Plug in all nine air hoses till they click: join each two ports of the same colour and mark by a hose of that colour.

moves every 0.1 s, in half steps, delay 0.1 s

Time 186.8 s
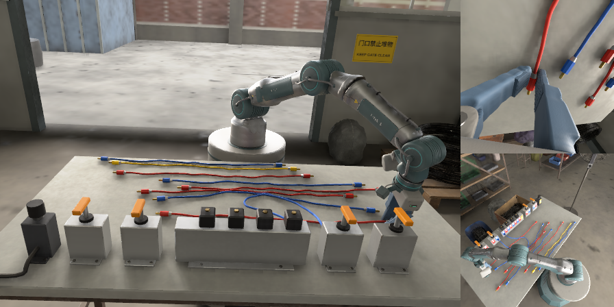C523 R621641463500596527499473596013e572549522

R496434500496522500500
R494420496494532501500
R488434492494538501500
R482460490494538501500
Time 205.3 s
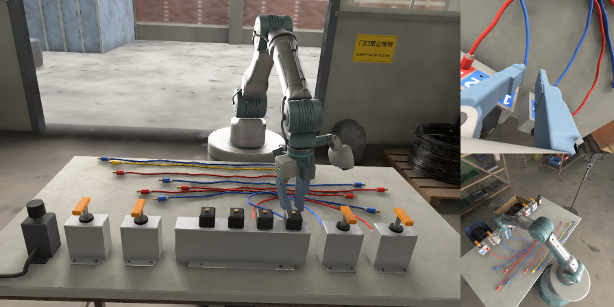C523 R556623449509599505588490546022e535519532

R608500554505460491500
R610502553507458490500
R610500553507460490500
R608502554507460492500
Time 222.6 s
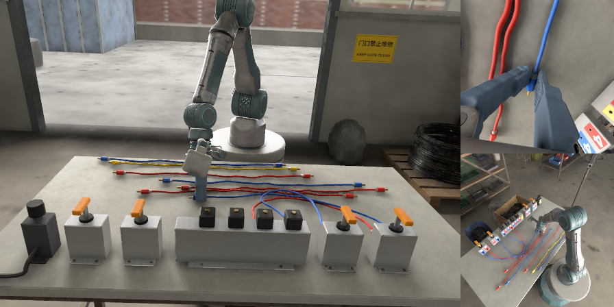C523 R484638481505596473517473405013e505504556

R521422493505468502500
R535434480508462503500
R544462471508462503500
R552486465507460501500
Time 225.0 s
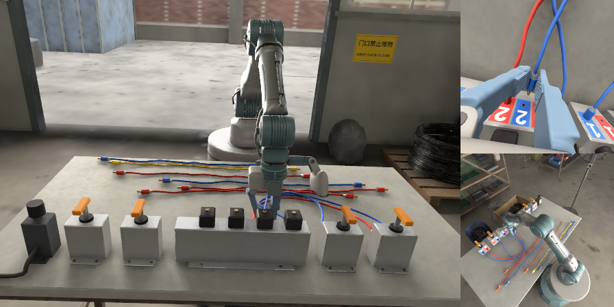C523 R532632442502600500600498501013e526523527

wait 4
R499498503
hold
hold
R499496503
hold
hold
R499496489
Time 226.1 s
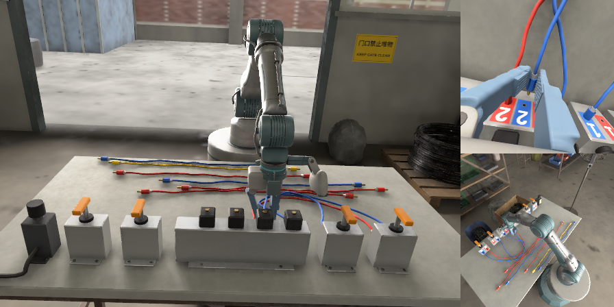C523 R531632443502600500600498501013e526523527

R499494478
R498496472
R496496473
R497496475
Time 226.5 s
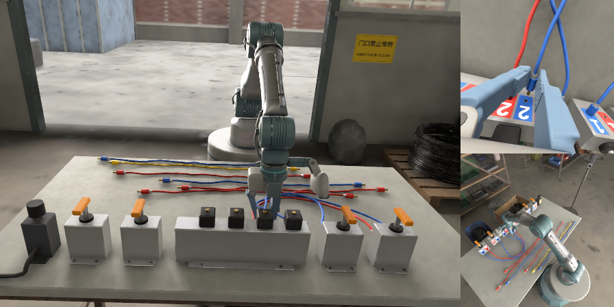C523 R531632438502600500600498501013e526526524

R499496478498500501500
R501496482
R501496484
R500498485
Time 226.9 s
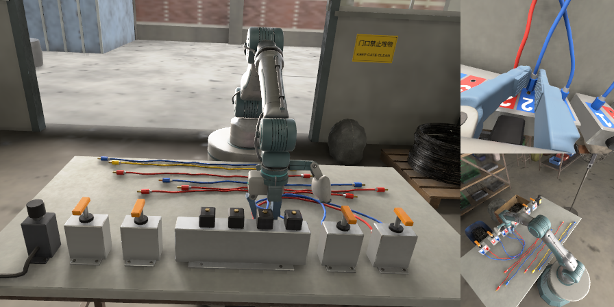C523 R531631435502600500600498500013e526529521

hold
hold
R500498487
R500498480496500500500
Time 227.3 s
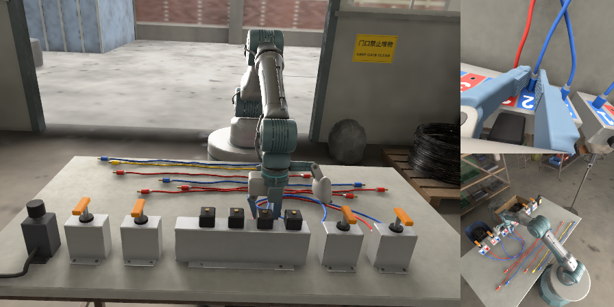C523 R531631434502600500600498500013e526530521

R501500473
R500500471
R501500478496498500500
hold
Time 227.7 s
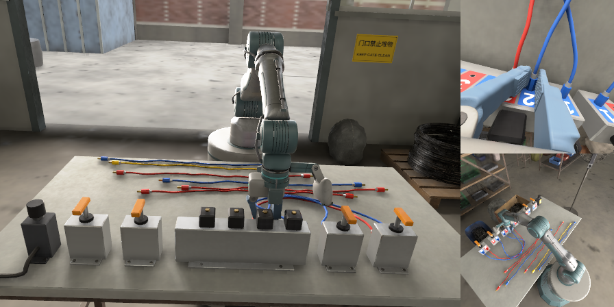C523 R531631432502600501600498500013e526532519

hold
hold
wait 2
R501500488497500499500
R502500499500500500500
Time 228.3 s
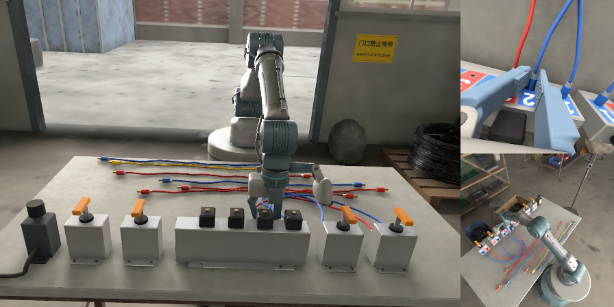C523 R531631432502600501600498500013e526532519

R501500502
R501500502500500500510
R501500502500500500503
R501496502
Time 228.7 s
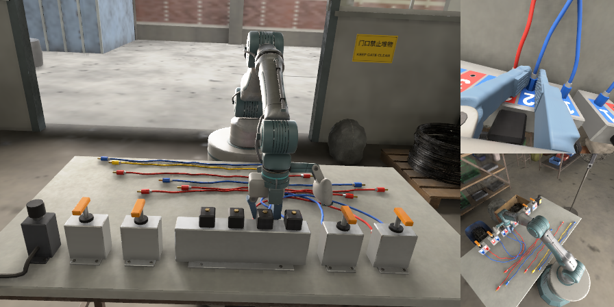C523 R531631432502600501600498500013e526531520

R502484504499496498500
R504466509499492498500
R518444525498482496500
R533436542500472496506
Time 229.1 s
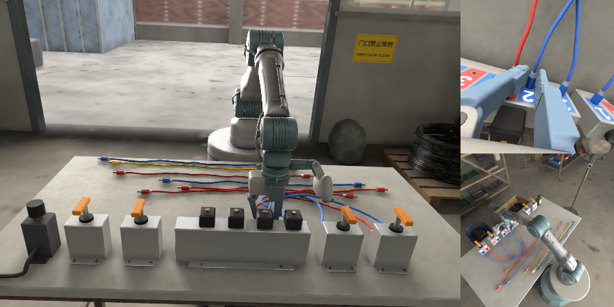C523 R532626434503600501600497506016e527527523

R551462554501466493500
R564488558501462493500
R570502562501462493500
R573500563504462494500
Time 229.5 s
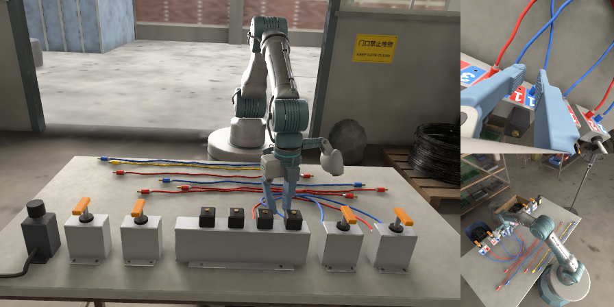C523 R544622445507600502595493531022e530519531

R571500564504462494500
R571502564506462493500
R571500564505462491500
R569502563506462493500
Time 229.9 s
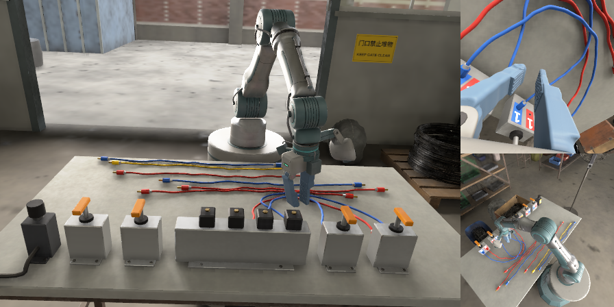C523 R558622458510599507583488555022e536515537

R569500563504462494500
R569502565506462493500
R571500564506462493500
R569502563506462495500
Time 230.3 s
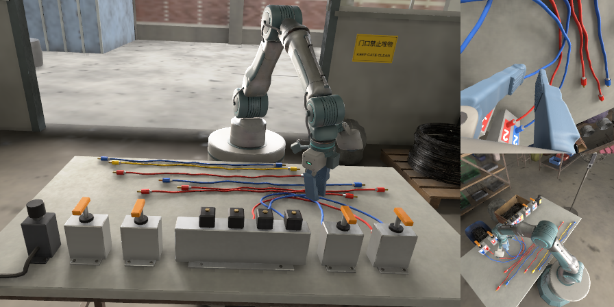C523 R573623470511598513565483574022e541512541

R569500563506462495500
R569500563506464495500
R567506564506464495500
R567512564507462497500
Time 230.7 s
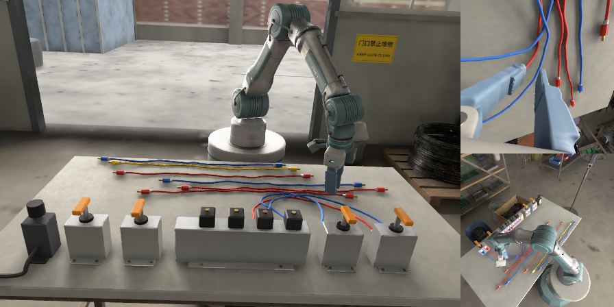C523 R586624483510598519543478588022e547511545

R564522563507462497500
R561530560507464497500
R547530549505474497500
R530522532504482498500
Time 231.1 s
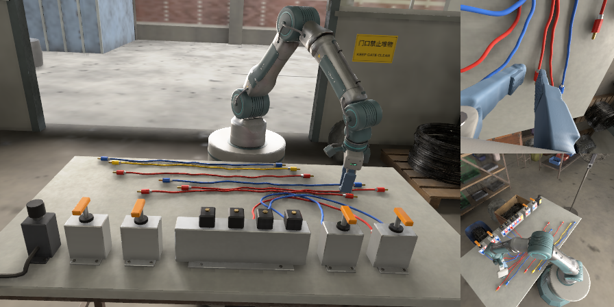C523 R599630494506596526521474594022e555514546

R512510516504492498500
hold
R499498503500500500500
hold
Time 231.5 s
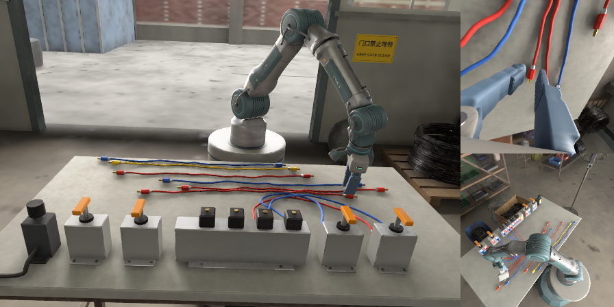C523 R600632496505596527517472595022e557514545

hold
R497510503500498500500
R497524508500496500500
R497534512500494500500
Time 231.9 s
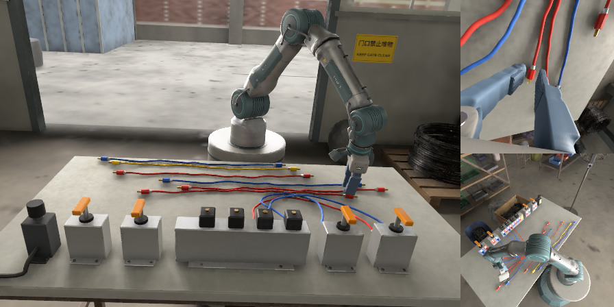C523 R600634497504596527516472595022e557515545

R497534512
R499532512500498500500
R498526510
R498514505
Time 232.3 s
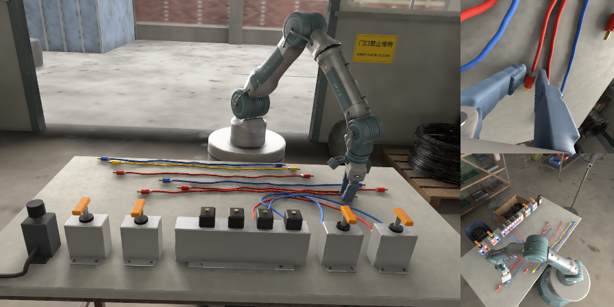C523 R600640499504596527514473595021e559517543

R498508505500500500496
R498506505502500499500
hold
hold
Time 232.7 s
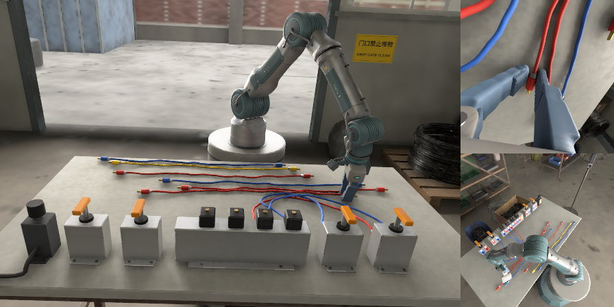C523 R600641499504596527514473595017e559517543

R498504505502500499491
R498504505500500500491
R498504505500500500493
R498504505500500500493
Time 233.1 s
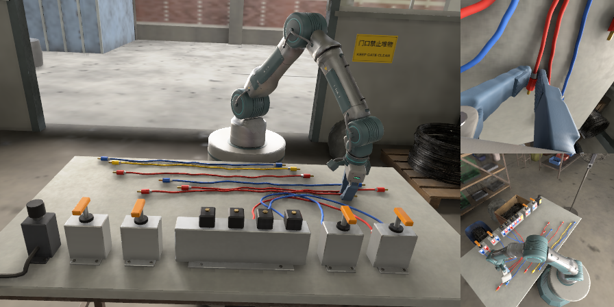C523 R600641499504596527514473595013e559517543

R498504505502500499494
hold
hold
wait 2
R500486504500504500500
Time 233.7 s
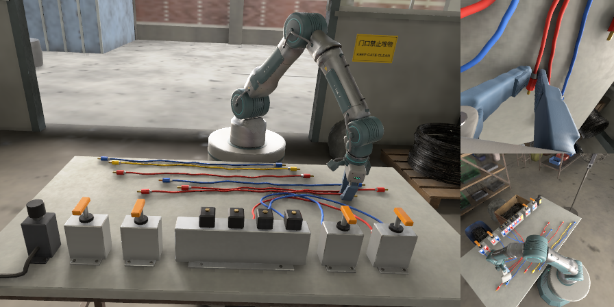C523 R600641499504596527513472595013e559517543

R499464503498510501500
R495434494496522500500
R490420483496532500500
R485434467495538503500
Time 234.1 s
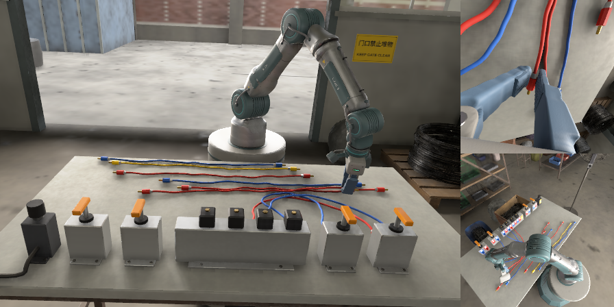C523 R600631497507597524526474593013e555512548

R482462456495538503500
R478484446495540503500
R474492444495540503500
R474492444493540503500
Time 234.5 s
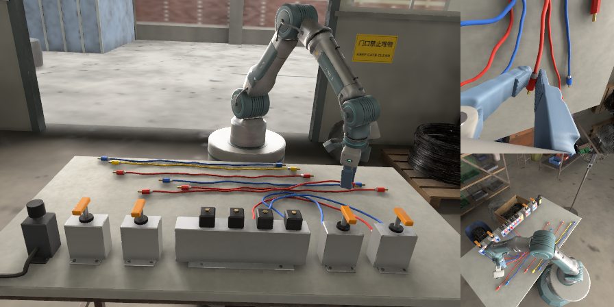C523 R596626487511598519551478583013e551512546

R475494445493540503500
R474492444494540505500
R474494444495540504500
R472494445495540504500
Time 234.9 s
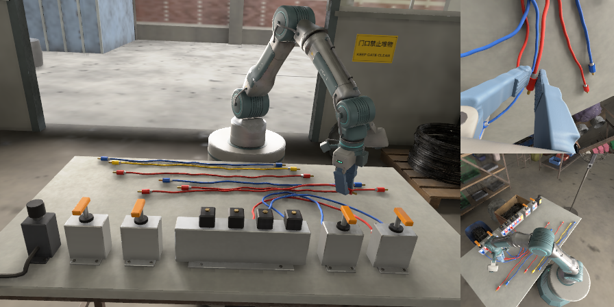C523 R591625475512598512573483566013e549513543

R472494445494540505500
R474492444494538507500
R474494444496538506500
R472494445496540506500
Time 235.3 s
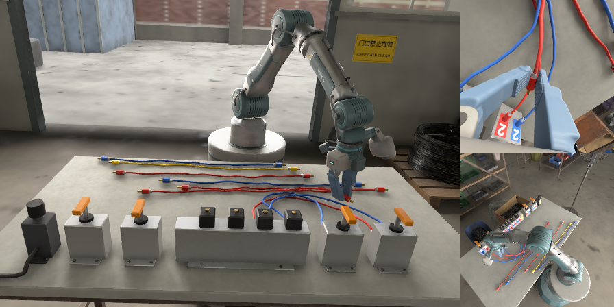C523 R586624464511599506589487544013e548516538

R472492445496540506500
R472494445496540506500
R474498444498538505500
R478516446498534505500
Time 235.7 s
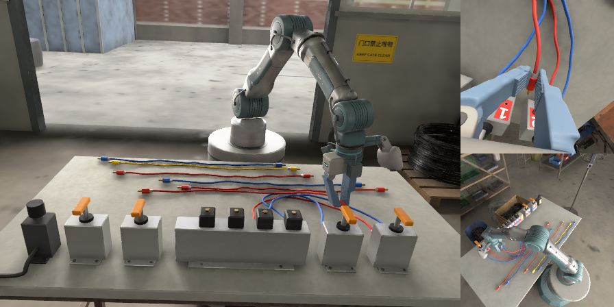C523 R581624452508600502598492518013e547521533

R486530449498530505500
R491538460497522503500
R496534471498514501500
R499518487
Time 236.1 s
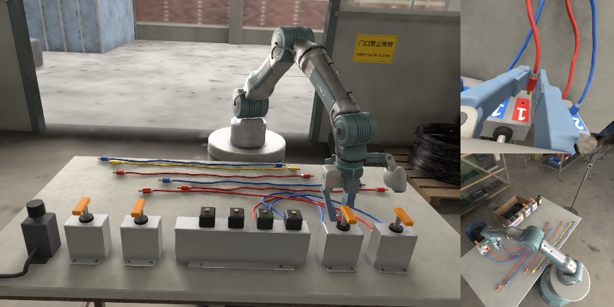C523 R579631443506600501600494501013e548528526

R498506496
R499496503
hold
hold
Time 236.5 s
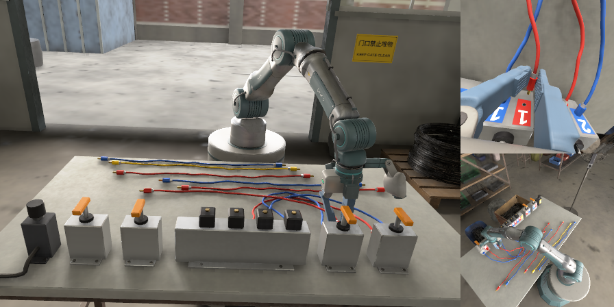C523 R579632443506600500600494501013e548529526

hold
R498496490
R496494478
R496496471
R495496474498500501500
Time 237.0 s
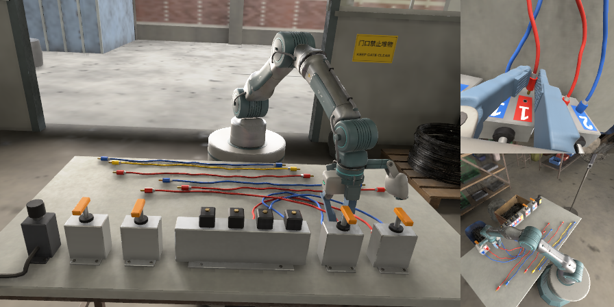C523 R579632439506600501600494501013e548531523

R495496476
R496496478
R498498481
R499496483
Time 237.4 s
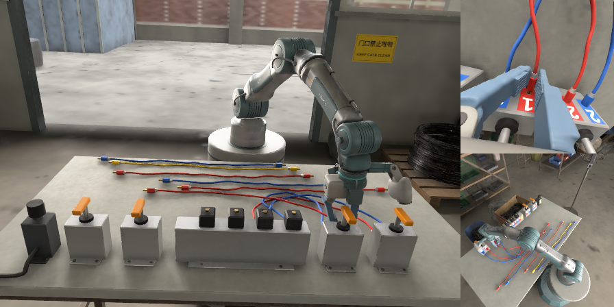C523 R579631435505600500600495501013e548535521

R499498483
R499498487
hold
hold
R500498485
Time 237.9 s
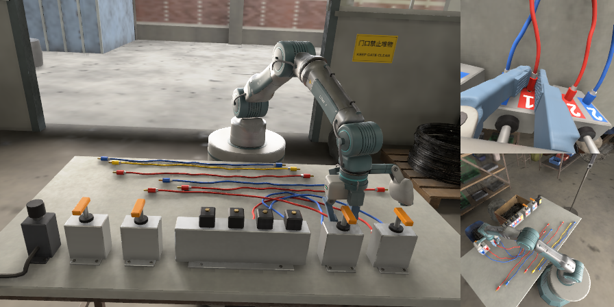C523 R579631434505600501600495501013e548537519

R499498478496500500500
R501500473
R501500469
hold
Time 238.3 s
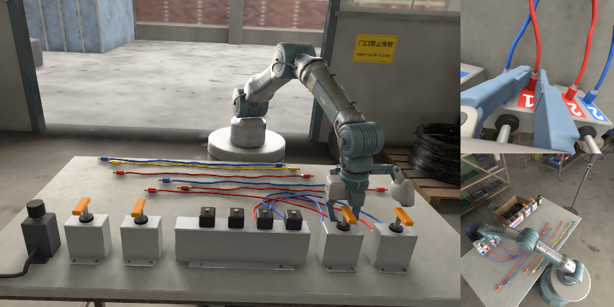C523 R579631433504600501600496500013e549539518

R500500471
hold
hold
hold
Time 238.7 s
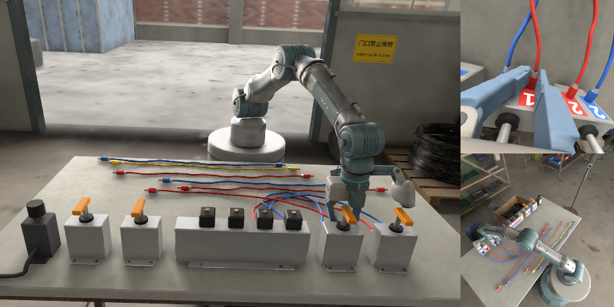C523 R579631433504600501600496500013e549539518

hold
R499500474493498499500
R500500471
hold
hold
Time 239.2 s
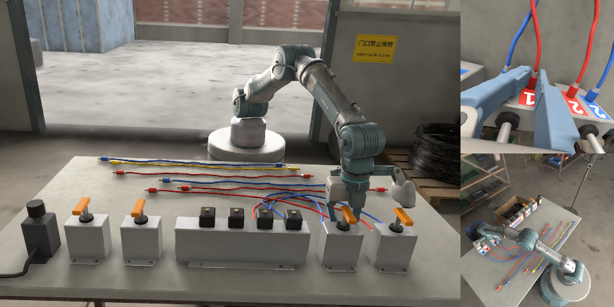C523 R579631432504600501600496500013e549540517

hold
R501500488496498500500
R502500499500500500500
R501500502
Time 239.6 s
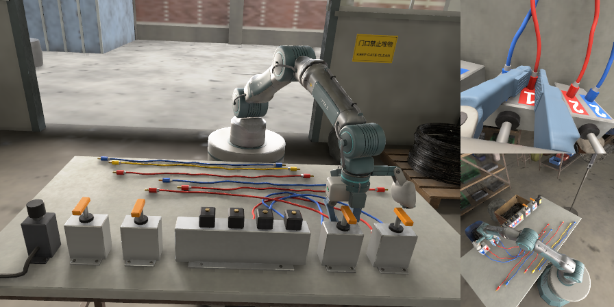C523 R579631432504600501600496500013e549539518

R501500502500500500510
R500500500499500498503
R501496502
R498482505499502498500
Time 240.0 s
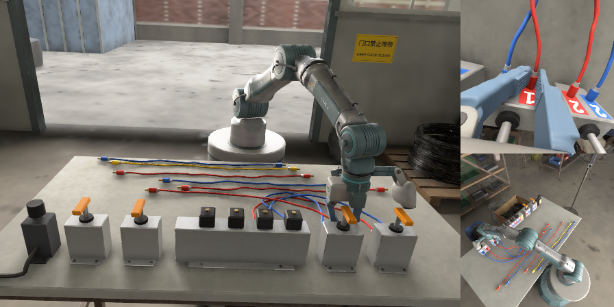C523 R579632432505600501600495499021e549539518

R492460512499508498500
R470444525499520498500
R441444538498530496506
R414462548499534494500
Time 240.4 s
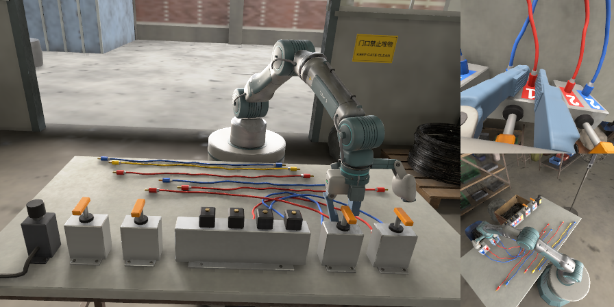C523 R576625435506600500599494490016e545530524

R398486551499534494500
R391500550500534496500
R389500551498534496500
R390500553498534496500
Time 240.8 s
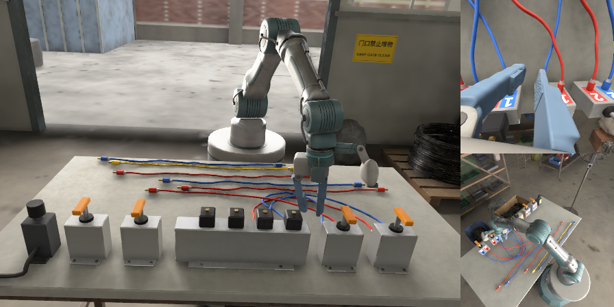C523 R556622444510600498594490467022e533517533

R390500553498534496500
R392500552498534496500
R391500550497534497500
R392500552497534497500
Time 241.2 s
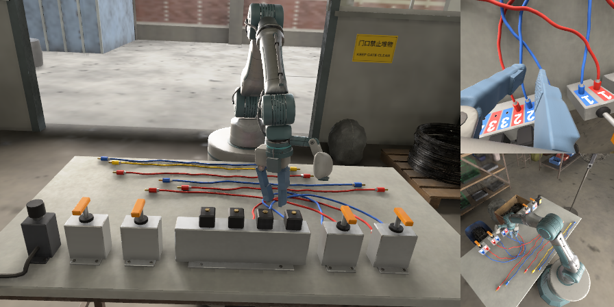C523 R534622454512599493583486446022e523510542

R391500550497534497500
R391500550497534497500
R391502550497534499500
R392500552497534499500
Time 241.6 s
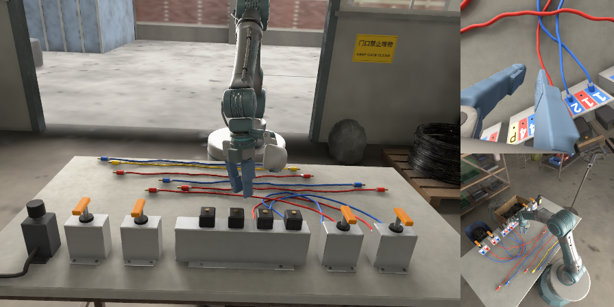C523 R512623464513598487567482428022e515505551

R391500550497534499500
R391500550496534500500
R391502550496534500500
R392502552496534500500
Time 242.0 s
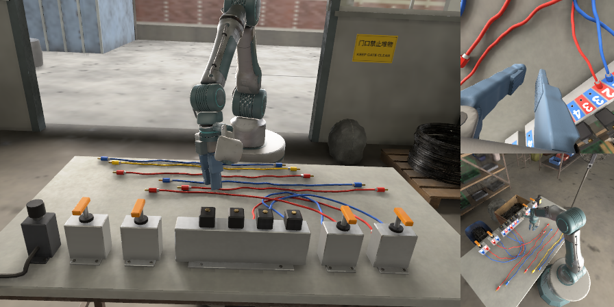C523 R490624473511598482548479415022e507503558

R392502552496534500500
R391508550496534500500
R393514549496534500500
R397524549496534502500
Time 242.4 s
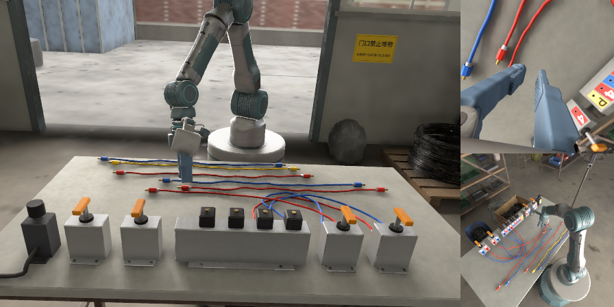C523 R467625483507597476526475407022e499502562

R404530549496532502500
R425528539498526501500
R448520526498516501500
R477508513499508503500
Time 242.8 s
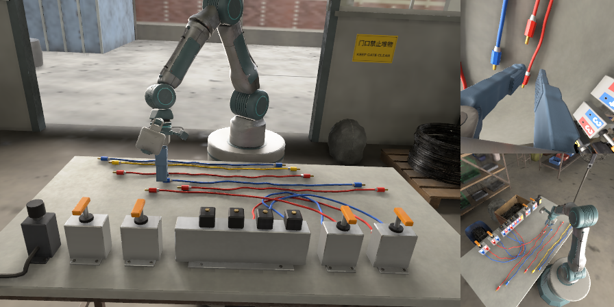C523 R449631491503596473507473404022e492504563

R494502505
hold
hold
R501498502500500500500
